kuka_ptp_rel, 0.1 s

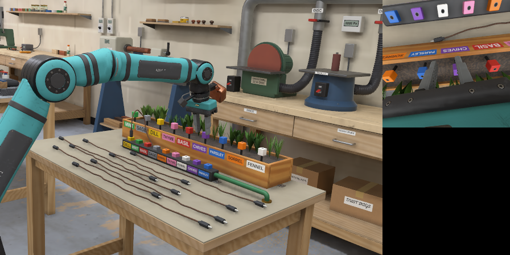R joints 14 26 68 2 74 -11, 934 -211 144, 21 -1 -98, 6 100 0, 36. Camera -398 -1068 505, 81 55 -22, 57 -82 6

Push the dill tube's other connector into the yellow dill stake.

PTP_REL {A1 0.12, A2 0.08, A3 0.82, A4 0.02, A5 -0.90, A6 -0.16}
